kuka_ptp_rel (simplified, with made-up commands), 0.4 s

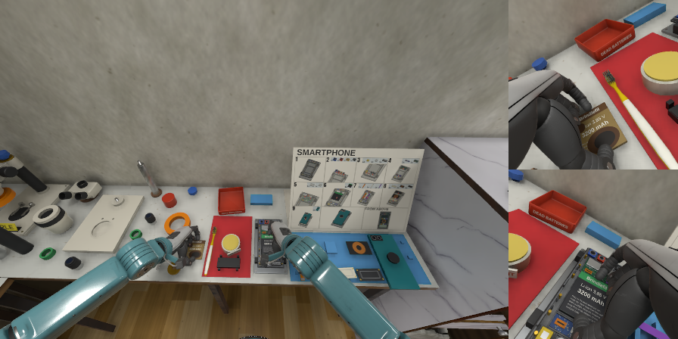R joints 9 13 -40 104 -3 -60 50, 416 -39 26, 3 29 -96, 100 1 3, 36, tips 16 12 112, 15 81 113, 6 45 63. L joints 5 43 -36 107 20 -43 52, 402 205 4, -1 -30 -95, -100 0 1, 36, tips 15 -12 113, 15 -81 114, 6 -45 63. Torso joints 369. Base. Camera 130 2 646, 72 2 -70, 3 -100 0

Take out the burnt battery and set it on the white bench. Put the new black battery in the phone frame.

R: PTP_REL {A1 0.38, A2 0.25, A3 0.55, A4 -0.41, A5 2.50, A6 0.06, A7 -0.25}
R: GRIP(20.7)
L: GRIP(20.6)
